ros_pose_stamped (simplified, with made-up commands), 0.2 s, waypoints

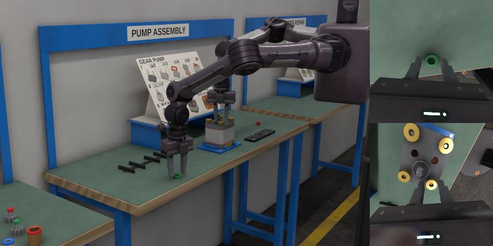R 508 49 984, 0 -1 -100, -97 -23 0, 30. L 521 410 875, 0 0 -100, -43 -90 0, 43. Base. Camera -177 1721 1444, 44 -86 -26, -89 -46 1
right_pose: {position: {x: 0.5080, y: 0.0492, z: 0.9838}, orientation: {x: 0.783, y: -0.622, z: 0.001, w: 0.002}}
right_gripper: {position: 0.0300}
left_pose: {position: {x: 0.5209, y: 0.4096, z: 0.8745}, orientation: {x: 0.975, y: -0.220, z: -0.001, w: 0.002}}
left_gripper: {position: 0.0430}
base: {forward: 0.0000, left: 0.0000, turn_left: 0.000}

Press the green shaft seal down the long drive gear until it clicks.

right_pose: {position: {x: 0.5079, y: 0.0490, z: 0.9838}, orientation: {x: 0.783, y: -0.622, z: 0.001, w: 0.002}}
left_pose: {position: {x: 0.5208, y: 0.4090, z: 0.8698}, orientation: {x: 0.975, y: -0.221, z: 0.000, w: 0.002}}
